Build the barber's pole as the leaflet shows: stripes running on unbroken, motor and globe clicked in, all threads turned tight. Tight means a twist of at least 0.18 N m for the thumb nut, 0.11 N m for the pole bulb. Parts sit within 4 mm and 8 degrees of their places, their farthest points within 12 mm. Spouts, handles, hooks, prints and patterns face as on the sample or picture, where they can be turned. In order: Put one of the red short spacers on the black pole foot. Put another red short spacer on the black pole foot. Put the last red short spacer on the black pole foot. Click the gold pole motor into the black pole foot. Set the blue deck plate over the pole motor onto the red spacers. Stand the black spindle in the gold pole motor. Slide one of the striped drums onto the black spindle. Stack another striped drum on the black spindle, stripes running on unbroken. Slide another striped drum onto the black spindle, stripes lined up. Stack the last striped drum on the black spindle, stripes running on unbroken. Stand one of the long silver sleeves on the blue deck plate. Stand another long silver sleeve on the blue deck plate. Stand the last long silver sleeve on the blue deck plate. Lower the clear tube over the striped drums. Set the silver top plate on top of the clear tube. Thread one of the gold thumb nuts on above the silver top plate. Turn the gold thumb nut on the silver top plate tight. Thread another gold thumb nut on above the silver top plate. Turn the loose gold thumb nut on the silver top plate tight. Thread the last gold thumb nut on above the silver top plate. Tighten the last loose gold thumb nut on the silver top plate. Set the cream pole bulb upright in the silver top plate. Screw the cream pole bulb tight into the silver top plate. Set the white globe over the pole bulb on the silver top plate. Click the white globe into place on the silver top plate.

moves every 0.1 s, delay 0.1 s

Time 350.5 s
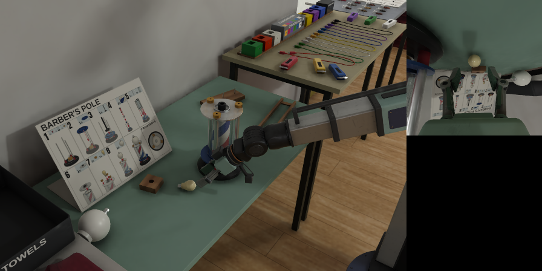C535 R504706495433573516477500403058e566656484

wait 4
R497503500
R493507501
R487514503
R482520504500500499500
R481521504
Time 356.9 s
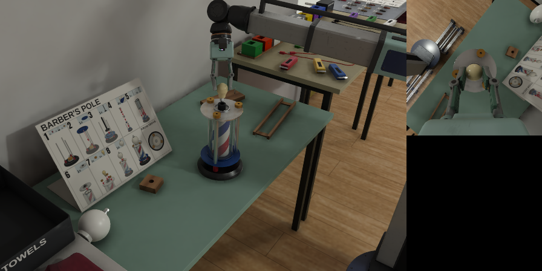C535 R519642530503587450400500495034e540595547

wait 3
R500501500499500500500
R501502501498500500500
R501503501
R501504501498500500500
R500504500
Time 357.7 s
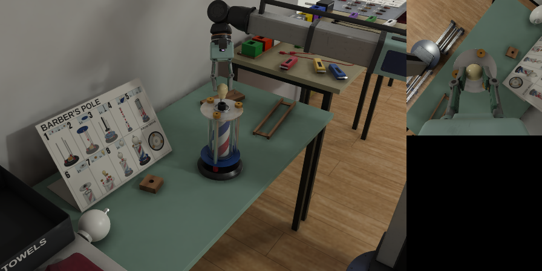C535 R519642530503586449400500495034e540596548

R500504500
R500504500
R500505500
R500506500
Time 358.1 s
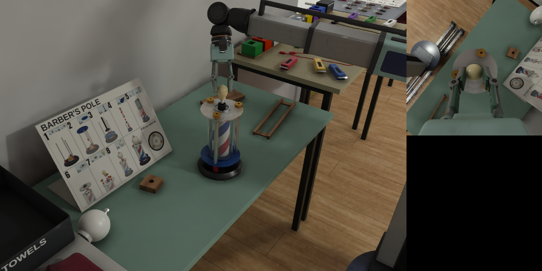C535 R519644530503586448400500495034e540597548

R500506500
hold
R500502500
hold
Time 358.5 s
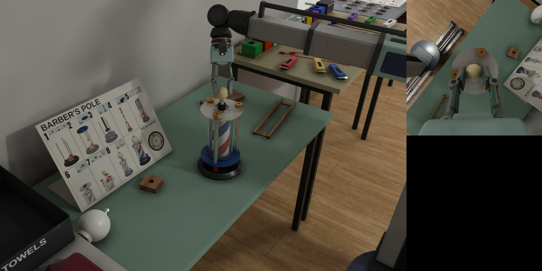C535 R519646530503586448400500495034e540599548

hold
R500501500500500500510
hold
hold
hold
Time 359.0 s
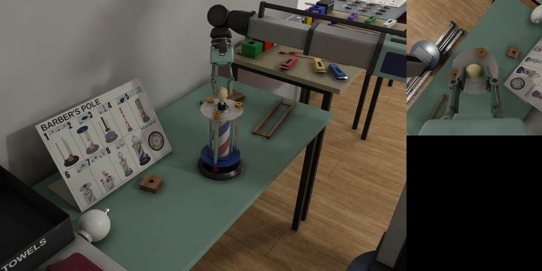C535 R519646530503585448400500495042e540599548

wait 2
R500500500501500500500
R500500500503500500500
R500499499507500501500
R500499499511500501500
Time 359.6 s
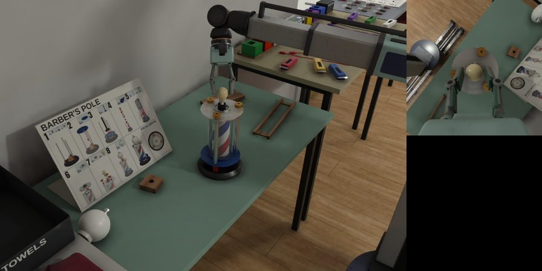C535 R519646530503586450400500495044e540599548

R500499499516500501500
R500500499520500501500
R500500498523500502500
R500500498524500502500
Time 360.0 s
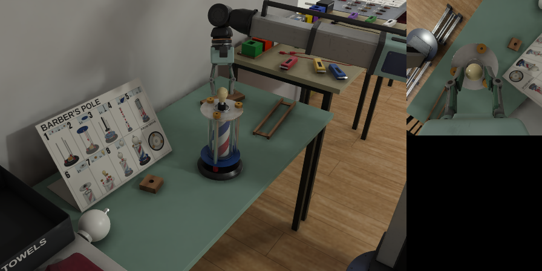C535 R519646530502594466400500495044e541595541

R500499498523500502500
R500499499521500501500
R500499499518500501500
R500500499513500501500
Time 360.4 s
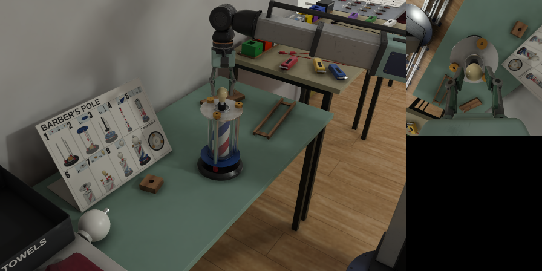C535 R519646529501600490400500495044e542592527

R500500499508494501500
R500500500504485501500
R500500500502468500500
R500500500501451500500
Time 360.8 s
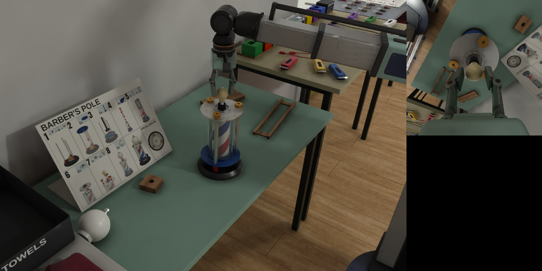C535 R519646529500600500401500486044e543592521

R500500500500436500500
R500500500500429500500
R500500500500438500500
R500500500500460500500
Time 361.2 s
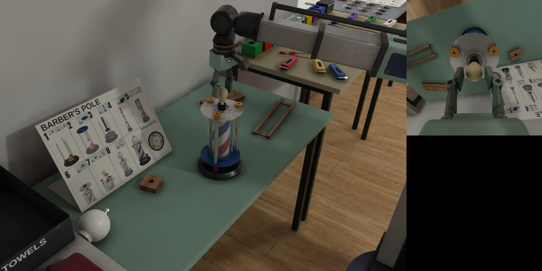C535 R519646529500600500432500427044e543592521

hold
hold
hold
hold
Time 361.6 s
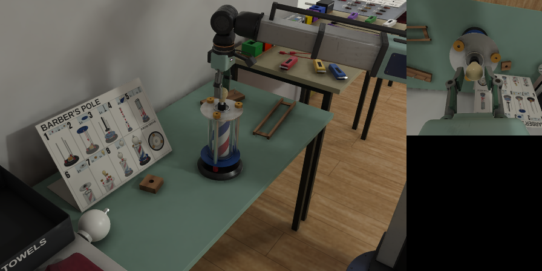C535 R519646529500600500452500412044e543592521

R500500500500502500487
R500500500500508500500
R500500500500527500500
R500501500500549500500
R500501500500565500500
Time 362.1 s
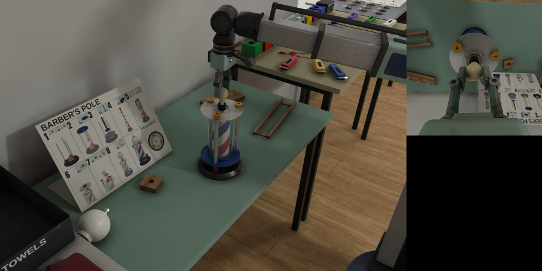C535 R519646529500600500439500421034e543592521

R500501500500572500500
R500501500500574500500
R500501500500575500500
R500501500500575500500
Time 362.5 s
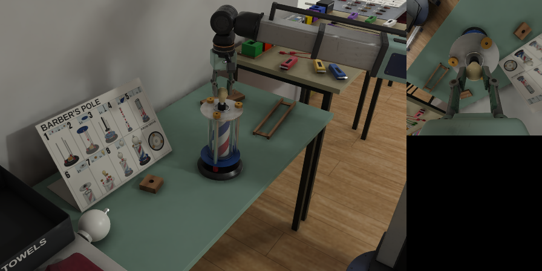C535 R519646529500600500401500487034e543592521

R500501500500575500500
R500501500500575500500
R500501500500575501500
R499501500500575501500
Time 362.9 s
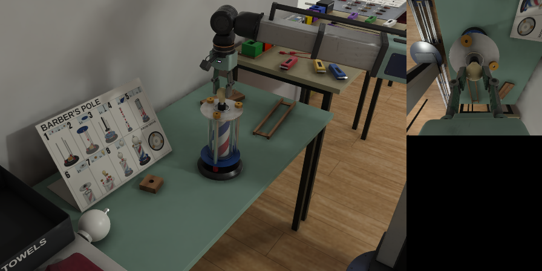C535 R519646529501600500424500565034e543592521

R499501500500575500500
R499501500500575500500
R499501500500575500500
R499501500501575500500
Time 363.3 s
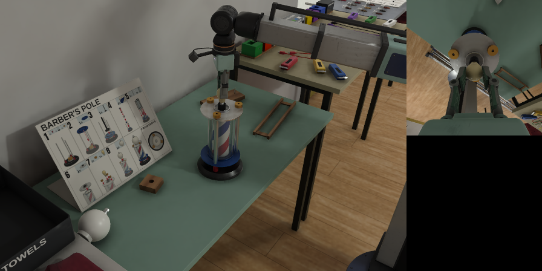C535 R519646529500600500497500600034e543592521

R499501500501575500500
R499501500501575500500
R499501501500575500500
R499501501500575500500
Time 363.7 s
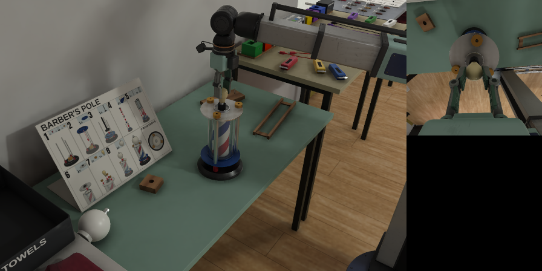C535 R519646529500600500572500569034e543592521

R499501501501575500500
R499501501501575500500
R500501501501575500500
R500501501500575500500
